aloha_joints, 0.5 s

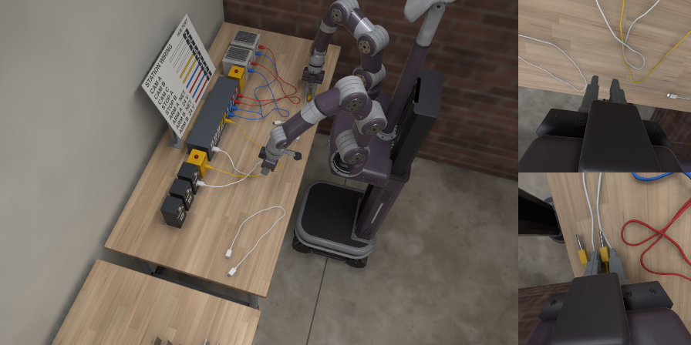R joints 30 9 50 109 40 28 -158, 297 -247 28, 1 35 -94, 100 0 0, 20. L joints 26 -10 33 115 11 31 -35, 354 309 182, 22 0 -98, 0 -100 0, 24. Torso joints 712. Base. Camera 131 1145 1551, 15 -50 -85, -96 -29 0
[0.456, -0.182, 0.568, 2.013, 0.185, 0.546, -0.606, 0.25, 0.524, 0.160, 0.865, 1.899, 0.691, 0.495, -2.750, 0.21, 0.712, 0.000, 0.000, 0.000]

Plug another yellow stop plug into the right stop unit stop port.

[0.454, -0.182, 0.568, 2.013, 0.184, 0.547, -0.603, 0.25, 0.524, 0.187, 0.905, 1.861, 0.728, 0.474, -2.790, 0.21, 0.712, 0.000, 0.000, 0.000]
